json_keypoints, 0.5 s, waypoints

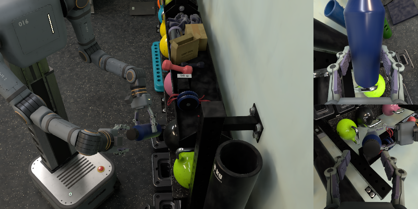R 561 6 1020, -13 70 -70, -48 58 66, 66. L 537 142 928, 66 -43 -62, -75 -45 -49, 60. Camera 1127 -434 1930, -47 51 -72, 73 68 0
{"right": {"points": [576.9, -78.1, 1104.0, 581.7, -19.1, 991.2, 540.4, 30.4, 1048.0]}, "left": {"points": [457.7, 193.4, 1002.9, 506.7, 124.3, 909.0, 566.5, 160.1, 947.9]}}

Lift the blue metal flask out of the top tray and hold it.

{"right": {"points": [576.9, -77.4, 1104.0, 581.8, -18.3, 991.1, 540.4, 31.1, 1048.0]}, "left": {"points": [454.8, 175.1, 985.9, 509.8, 100.2, 902.1, 561.0, 138.7, 930.7]}}
